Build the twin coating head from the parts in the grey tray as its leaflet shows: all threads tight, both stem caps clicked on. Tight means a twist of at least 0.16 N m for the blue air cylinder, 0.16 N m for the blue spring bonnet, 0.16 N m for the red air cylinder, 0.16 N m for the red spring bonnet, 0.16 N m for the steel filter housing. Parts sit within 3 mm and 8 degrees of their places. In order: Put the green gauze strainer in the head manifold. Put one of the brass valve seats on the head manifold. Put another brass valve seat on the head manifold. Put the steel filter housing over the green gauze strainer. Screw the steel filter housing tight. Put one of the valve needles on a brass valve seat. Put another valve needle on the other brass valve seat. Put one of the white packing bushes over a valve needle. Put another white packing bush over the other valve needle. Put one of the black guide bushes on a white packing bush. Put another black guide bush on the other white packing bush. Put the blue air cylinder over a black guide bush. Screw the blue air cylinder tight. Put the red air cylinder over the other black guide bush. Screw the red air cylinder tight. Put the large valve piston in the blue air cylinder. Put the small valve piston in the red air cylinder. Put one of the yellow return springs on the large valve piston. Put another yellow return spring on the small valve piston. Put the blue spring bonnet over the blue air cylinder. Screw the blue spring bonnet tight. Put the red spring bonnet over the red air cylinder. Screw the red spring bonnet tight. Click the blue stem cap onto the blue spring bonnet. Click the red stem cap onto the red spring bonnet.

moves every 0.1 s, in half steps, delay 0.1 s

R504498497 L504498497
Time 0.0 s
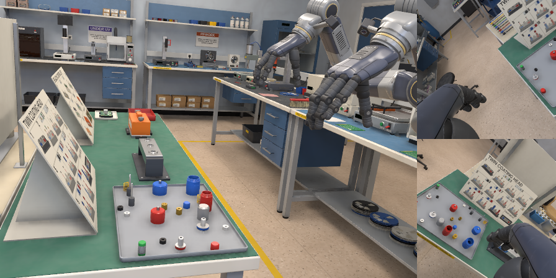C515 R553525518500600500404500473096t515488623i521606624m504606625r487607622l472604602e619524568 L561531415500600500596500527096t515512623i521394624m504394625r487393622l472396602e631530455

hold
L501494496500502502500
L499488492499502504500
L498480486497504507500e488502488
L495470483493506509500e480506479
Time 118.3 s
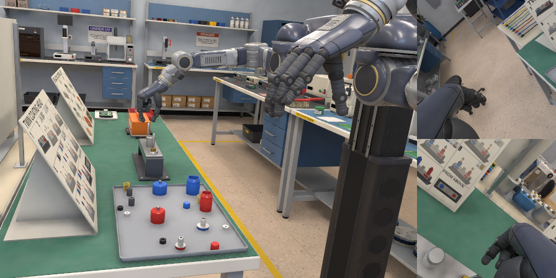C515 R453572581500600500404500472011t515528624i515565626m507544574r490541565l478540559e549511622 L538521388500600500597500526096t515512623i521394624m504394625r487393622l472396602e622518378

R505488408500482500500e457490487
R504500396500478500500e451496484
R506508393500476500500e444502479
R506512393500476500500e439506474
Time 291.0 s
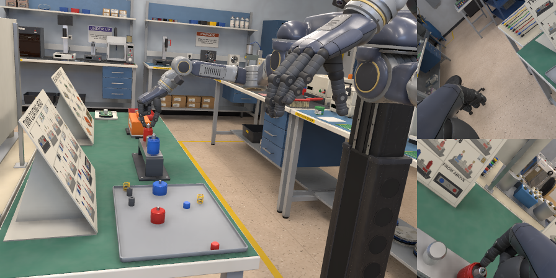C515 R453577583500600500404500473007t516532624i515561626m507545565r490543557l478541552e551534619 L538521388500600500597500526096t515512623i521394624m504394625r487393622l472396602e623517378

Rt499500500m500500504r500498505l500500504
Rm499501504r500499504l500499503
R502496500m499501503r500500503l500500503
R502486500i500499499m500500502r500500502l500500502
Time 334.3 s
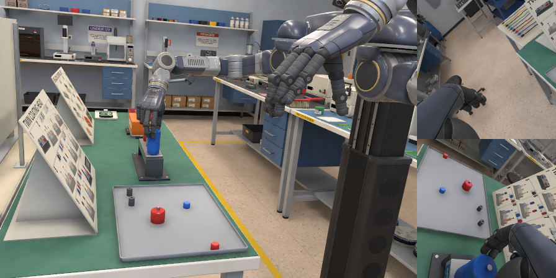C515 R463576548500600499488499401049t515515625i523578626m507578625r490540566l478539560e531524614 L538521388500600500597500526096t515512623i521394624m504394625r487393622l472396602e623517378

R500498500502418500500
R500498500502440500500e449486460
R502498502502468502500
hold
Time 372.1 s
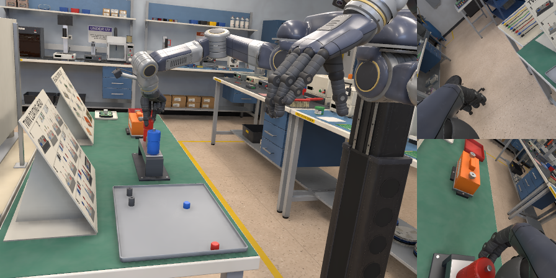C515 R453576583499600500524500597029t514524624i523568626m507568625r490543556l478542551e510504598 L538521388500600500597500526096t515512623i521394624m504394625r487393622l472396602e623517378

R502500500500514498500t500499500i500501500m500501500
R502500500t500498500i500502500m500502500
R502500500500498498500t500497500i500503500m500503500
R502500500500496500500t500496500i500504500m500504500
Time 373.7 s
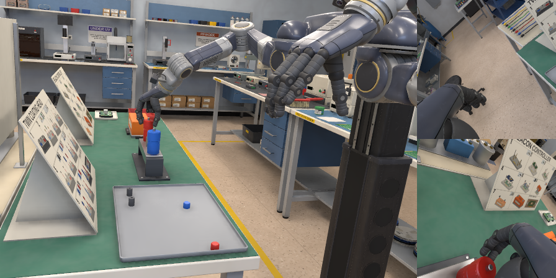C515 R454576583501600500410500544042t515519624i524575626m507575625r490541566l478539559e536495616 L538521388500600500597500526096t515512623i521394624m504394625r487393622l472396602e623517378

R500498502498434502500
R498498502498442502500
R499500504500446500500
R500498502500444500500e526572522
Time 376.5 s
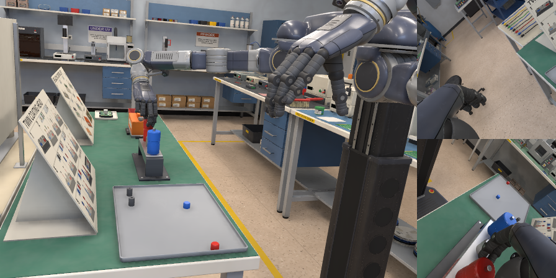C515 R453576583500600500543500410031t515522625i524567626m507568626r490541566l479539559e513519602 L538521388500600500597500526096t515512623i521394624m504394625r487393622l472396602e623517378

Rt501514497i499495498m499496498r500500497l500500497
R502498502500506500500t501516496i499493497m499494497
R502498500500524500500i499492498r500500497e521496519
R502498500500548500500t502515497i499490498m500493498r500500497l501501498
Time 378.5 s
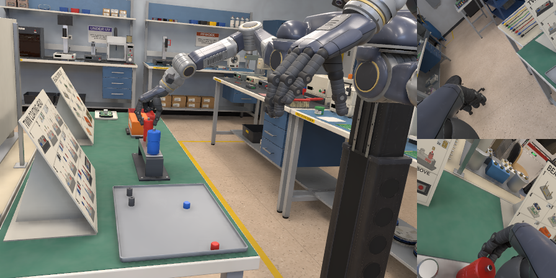C515 R454576583500600500401500517028t514525624i524567626m506568625r490543556l478542551e542495618 L538521388500600500597500526096t515512623i521394624m504394625r487393622l472396602e623517378

R502500500502596500500i498490497e423512466
R502500500500604498500
R502500500500606498500e410520446
R502500500502608498500
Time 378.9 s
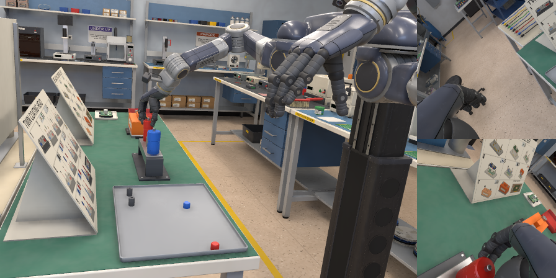C515 R453576583499600499435500576028t515525625i524567626m506567625r490543556l478542551e528498612 L538521388500600500597500526096t515512623i521394624m504394625r487393622l472396602e623517378

R502500500502608498500e420532439
R502500500502604498500
R502500498500586498500
R502500500500566498500t502512497i499493498m500495498e465520463
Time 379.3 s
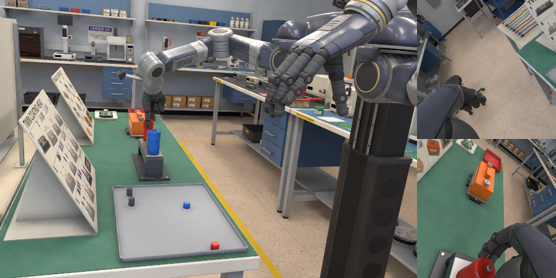C515 R453576583499600500508500600028t515524625i523567626m506567625r490543556l478542551e512504600 L538521388500600500597500526096t515512623i521394624m504394625r487393622l472396602e623517378

R504500499500540498500t501505499i500497499m500498499
R502500500500516498500t500499500i500501500m500501500
Rt501498500i500502500m500502500
R502498500500498500500t501497500i499503500m500503500
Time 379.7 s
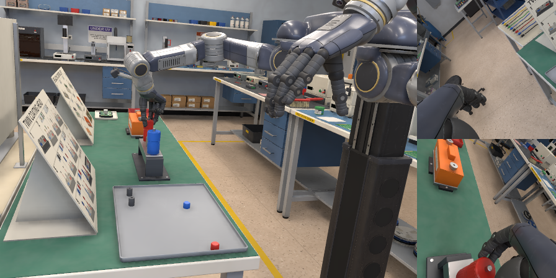C515 R453576583500600500539500592030t514524625i524568626m506568625r490543556l478542551e508507596 L538521388500600500597500526096t515512623i521394624m504394625r487393622l472396602e623517378

R504498499500496500500t501496500i500504500m500504500
R504500499500494500500t500495500i500507500m500506500r500499504l500499501
R502500500500478500500t500497500i500504500m500504500l501498505
R502498502500456500500r500497504l500499504
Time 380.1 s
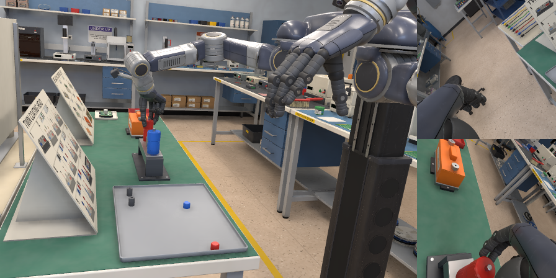C515 R453576583500600500537500593039t515519625i524573626m506573625r490542557l478541551e508507596 L538521388500600500597500526096t515512623i521394624m504394625r487393622l472396602e623517378

R503498504500430500500r500499505l500499503
R502500502500408500500t501500500r500499505l500500502e548468544
R504498501500398500500r500501503
R504498499500396500500r500500502l501500502e570472551
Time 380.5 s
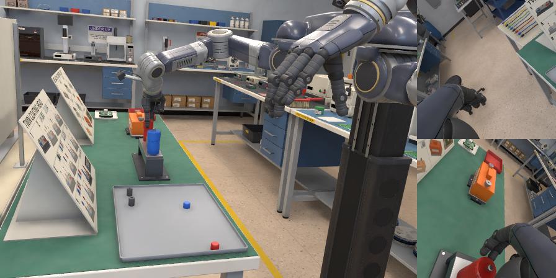C515 R453576583500600500488500599043t515518625i523575626m506575625r490540564l478540556e515502603 L538521388500600500597500526096t515512623i521394624m504394625r487393622l472396602e623517378

R502500500498394500500t500501500
R502500500498394500500r500500501l500500502e585486548
R502498502498400500500r500500501l500500502
R502498502498404500500e567480525
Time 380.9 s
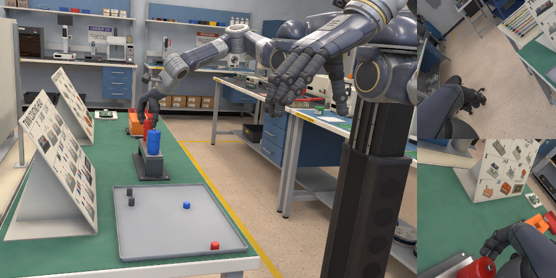C515 R454576583501600500420500561042t515518625i523575626m506575625r490540565l479540558e532497614 L538521388500600500597500526096t515512623i521394624m504394625r487393622l472396602e623517378

R502498502498416500500e547474512
R500498502498434502500
R498498502498444502500
R498498502498444500500
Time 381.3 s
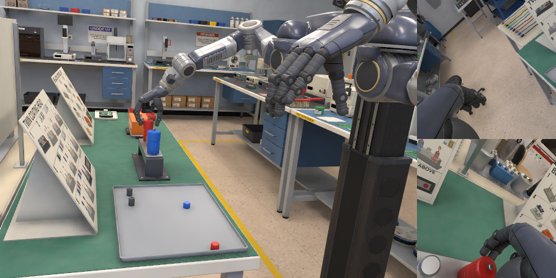C515 R454576583501600501400501502042t515519625i523575626m506575625r490540566l478539559e543494618 L538521388500600500597500526096t515512623i521394624m504394625r487393622l472396602e623517378

R500498502500444500500
R502498502500442502500e517588515
R502498502498440502500
R502500500498434500500
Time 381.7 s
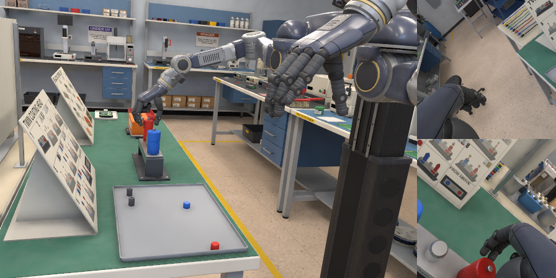C515 R453576583500600501408500462042t515519625i523575626m506575625r490540566l478539559e547506621 L538521388500600500597500526096t515512623i521394624m504394625r487393622l472396602e623517378

R502500500500422500500
R502500500502412500500e444538479
R500500500502404502500
R500498500500396502500e407508457
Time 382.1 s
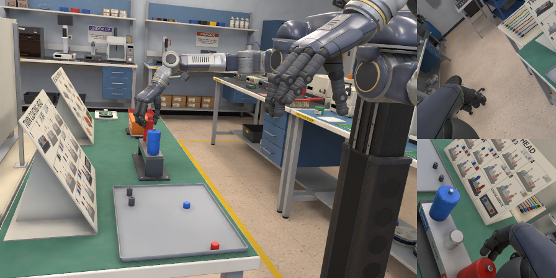C515 R454576583501600500443500418042t515519625i523575626m506575625r490540566l478539559e541519619 L538521388500600500597500526096t515512623i521394624m504394625r487393622l472396602e623517378

R502498500500394500500
R502498500500398500500
R502500500502416500500e414484438
R502498502502440500500
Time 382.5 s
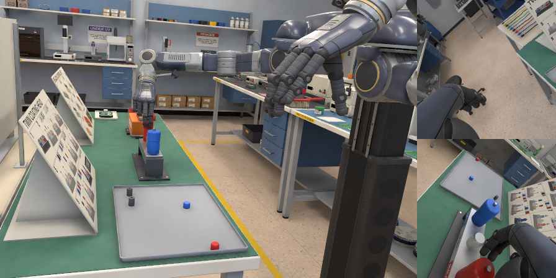C515 R453576583499600499516499401042t515519625i523575626m506575625r490540566l478539559e521521608 L537521388500600500597500526096t515512623i521394624m504394625r487393622l472396602e623517378

R502496502502468500500
R504498501502488500500
hold
hold
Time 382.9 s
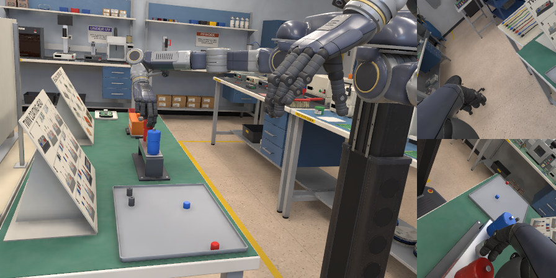C515 R453576583500600499543499410042t515519625i523575626m506575625r490540566l478539559e513518602 L538521388500600500597500526096t515512623i521394624m504394625r487393622l472396602e623517378

hold
hold
Rt500505500i500494500m500495500
hold
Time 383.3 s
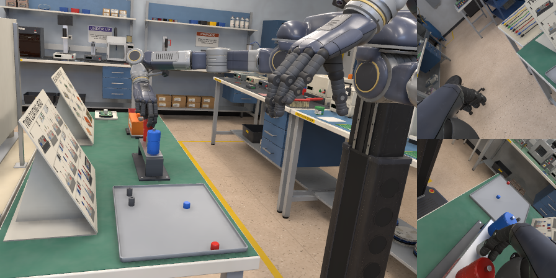C515 R453576583500600500543500410042t515519625i523575626m506575625r490540566l478539559e513518602 L538521388500600500597500526096t515512623i521394624m504394625r487393622l472396602e623517378

Rt500505500i500494500m500495500
Rt500500499i500494500m500495500
R502498500i500494500m500495500
Ri500499500m500495500
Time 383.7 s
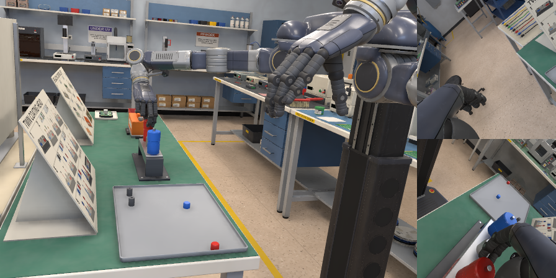C515 R453576583500600500543500410032t515522625i523569626m506569625r490540566l478539559e513518602 L538521388500600500597500526096t515512623i521394624m504394625r487393622l472396602e623517378

Rt500502500i500497499m500499499
Rt500509499i499495498m500498498r500500498l501500499
Rt501511498i499493498m500497498r500500497l501500497
hold
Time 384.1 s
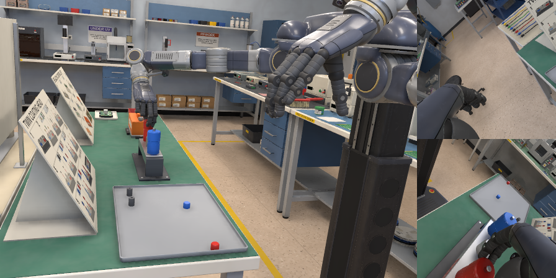C515 R453576583500600500543500410030t515523624i524567626m506567625r490540565l479539559e513518602 L538521388500600500597500526096t515512623i521394624m504394625r487393622l472396602e623517378

R502498502500512500500m500496499r500500497l501500497
R502498500500534500500r500500497
R502500502500560500500t501509499l500500498e556510545
R502500502500586500500r500500497l500500498
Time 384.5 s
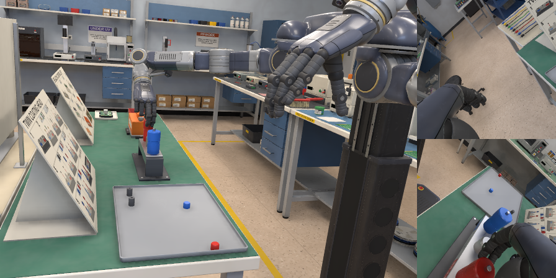C515 R453576583500600500527500404029t515523624i524567626m506567625r490540561l479540555e516519604 L537521388500600500597500526096t515512623i521394624m504394625r487393622l472396602e623517378

R502498502500600500500e600504562
R502500502500606502500t502511498i499492498m500495498r500501497l500501498
R502500500500604502500t502512497i499491498m500494498l500501498e593488543
R502500500500598502500t503513497m500493498r500501498e572470530
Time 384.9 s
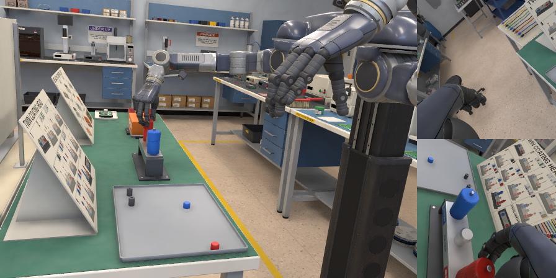C515 R453576583500600501455501411029t514524624i524567626m506567625r490540558l479540553e535520617 L538521388500600500597500526096t515512623i521394624m504394625r487393622l472396602e623517378

R502500500498590500500r500501498l500501499e552438521
R504500499498576500500l500501499
R504500499500564500500m500494498r499501499
R504500499502560500500
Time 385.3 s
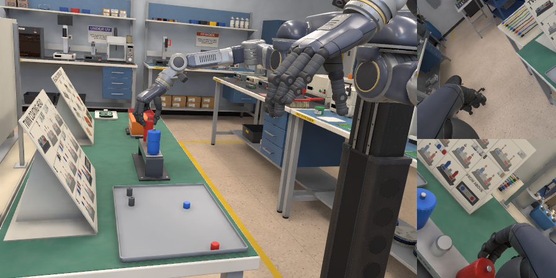C515 R453576583500600500411500454028t514524624i524566626m506567625r490542556l478541551e547509621 L538521388500600500597500526096t515512623i521394624m504394625r487393622l472396602e623517378

R504500499502558500500
R506500499500556500500e481442483
R506500499500556500500e480474487
R504502499502556500500
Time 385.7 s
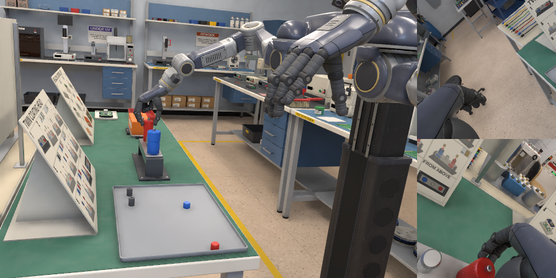C515 R453576583500600500400500495028t514524624i524567626m506567625r490542556l478542551e544495619 L537521388500600500597500526096t515512623i521394624m504394625r487393622l472396602e623517378

R504500499502566500500
R504500499502580500500e448506481
R502500500502592500500
R502500498502600500500e416512460
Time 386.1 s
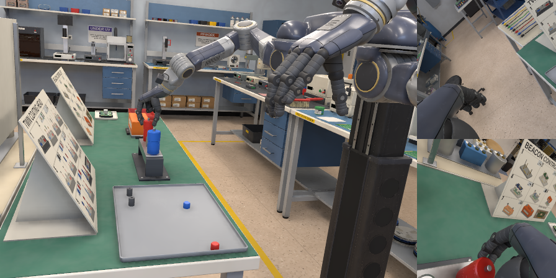C515 R453576583500600499412500547028t515524624i524567626m506567625r490542556l478542551e537494616 L538521388500600500597500526096t515512623i521394624m504394625r487393622l472396602e623517378

R502500500502604500500t504513497i498490497r500501499
R502500500502606500500e411522442
R502500498502606498500
R502500498502606498500e429530441
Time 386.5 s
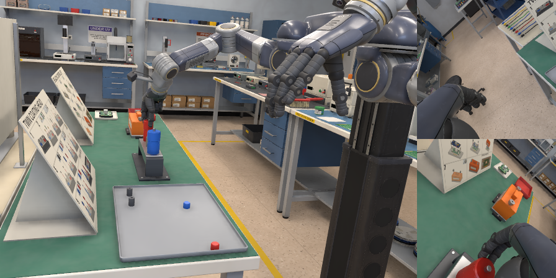C515 R453576583499600500470500595028t515523624i524566626m506567625r490543556l478542551e521498607 L538521388500600500597500526096t515512623i521394624m504394625r487393622l472396602e623517378

R502500498502596498500
R502500498502576498500
R502500498500552498500t502508499i499495499m500497499
R502498498500526500500t500501500i500499500m500499500
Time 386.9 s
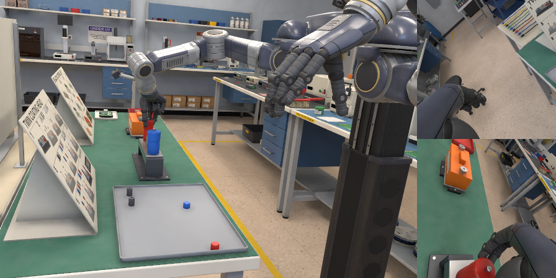C515 R454576583500600500533500594028t515524624i524567626m506567625r490543556l478542551e509505597 L538521388500600500597500526096t515512623i521394624m504394625r487393622l472396602e623517378

R502500498500508500500t500498500i500501500m500501500
R502500498500500500500t500497500i500502500m500502500
R502500500500496500500t501496500i500503500m500503500
R502498500500494500500t500496500i500507500m500506500r500499502l500499501
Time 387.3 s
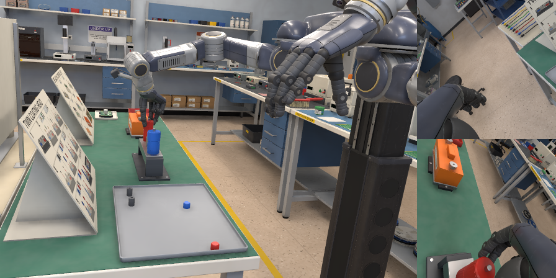C515 R454576583499600500539500592034t515521624i524569626m506569625r490543556l478542551e508506595 L538521388500600500597500526096t515512623i521394624m504394625r487393622l472396602e623517378

R502498500500486498500t500498500i499507499m500506500r500499504l500499504
R502498502500468500500i499504499m500504500r500498507l500499503e510486510
R503500504500444500500r500499506l501499505
R503498504500418500500i500499500r500500504l500500503e539466536
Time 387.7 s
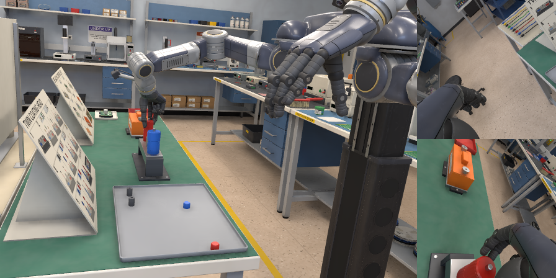C515 R453577583500600500521500598043t515518624i523576625m507575625r490541561l478540554e509505597 L537521388500600500597500526096t515512623i521394624m504394625r487393622l472396602e623517378

R502498502500402500500r500500502l500500503
R502498500500396500500r500500502l500500502e566470552
R502500500498394500500
R502500502498396500500r500500502e584478551
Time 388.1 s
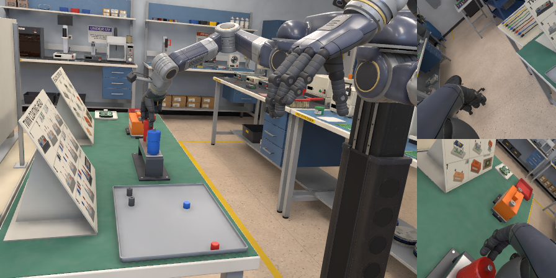C515 R453576583501600500450500587042t515518624i524575625m507575625r490540565l478540558e520498606 L538521388500600500597500526096t515512623i521394624m504394625r487393622l472396602e623517378

R502498502498400502500l501500501
R502498500498406502500e572486532
R502498500498412500500l501499501
R500498502498426500500
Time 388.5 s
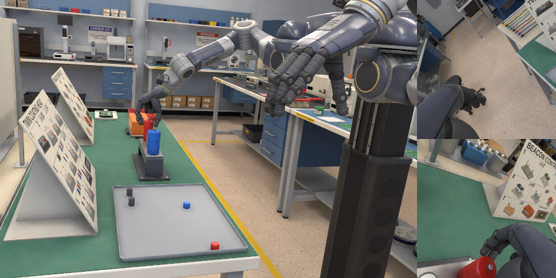C515 R454577583501600500405501530042t515518624i524575625m507575625r490540566l479540559e537494616 L538521388500600500597500526096t515512623i521394624m504394625r487393622l472396602e623517378

R498498502498438502500
R500498502498444502500
R500498502498446502500
R500498502500444500500
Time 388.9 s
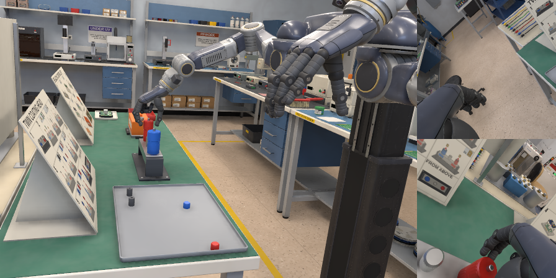C515 R454576583500600500401500484042t515518624i524575625m507575625r490540566l479539560e544495619 L538521388500600500597500526096t515512623i521394624m504394625r487393622l472396602e623517378

R500498502500440500500
R502498500500440502500
R502500500500432502500
R502500500500418500500
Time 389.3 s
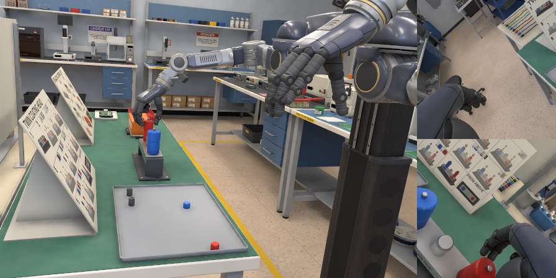C515 R454576583500600500418500443042t515518624i524575625m507575625r490540566l479539560e547510621 L538521388500600500597500526096t515512623i521394624m504394625r487393622l472396602e623517378

R502500500500408500500e437540476
R502498500500400500500
R500498500500396500500e400504452
R502500500502394500500
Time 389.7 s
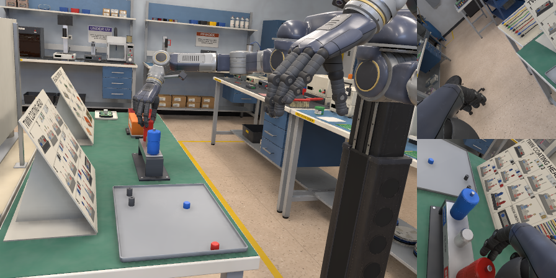C515 R454576583500600499474499404042t515518624i524575625m507575625r490540566l479539560e535520617 L538521388500600500597500526096t515512623i521394624m504394625r487393622l472396602e623517378

R502498502502402502500
R502496502502422500500e420486439
R502496502502448500500
R502498502502476500500
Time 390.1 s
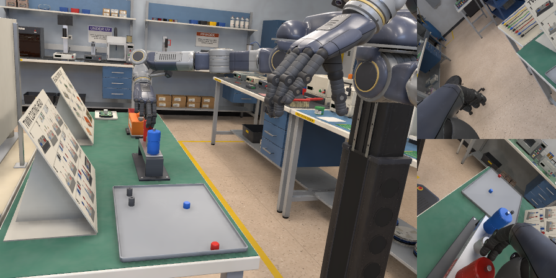C515 R453576583500600499537499407042t515518624i524575625m507575625r490540566l479539560e516519604 L537521388500600500597500526096t515512623i521394624m504394625r487393622l472396602e623517378

hold
hold
hold
Rt500505500i500496500m500495500
hold
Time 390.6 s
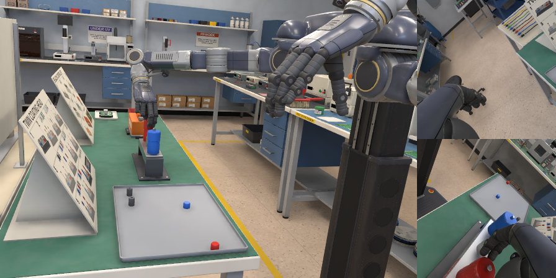C515 R453576583500600500543500410042t515518624i524575625m507575625r490540566l479539560e513518602 L538521388500600500597500526096t515512623i521394624m504394625r487393622l472396602e623517378

Ri500496500m500495500
Rt500504500i500496500m500495500
Rt500504500i500496500m500495500
Rt500499500i500496500m500498500
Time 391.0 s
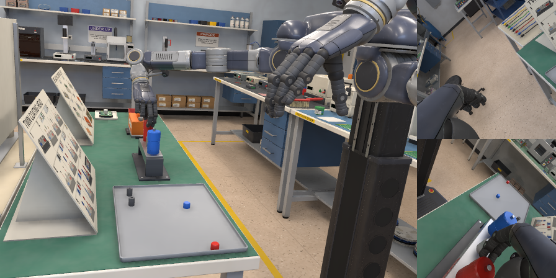C515 R453576583500600500543500410032t515523624i524570625m506569626r490540566l479539560e513518601 L538521388500600500597500526096t515512623i521394624m504394625r487393622l472396602e623517378

Rt500504499i500499500m500498499r500500499
Rt501510498i499497499m500496498r500500497l500500498
Rt501516496i499495498m499494497
Rt501514497r500500497l501500497
R504498499500506500500t501514497i500493499m500492498r500500497
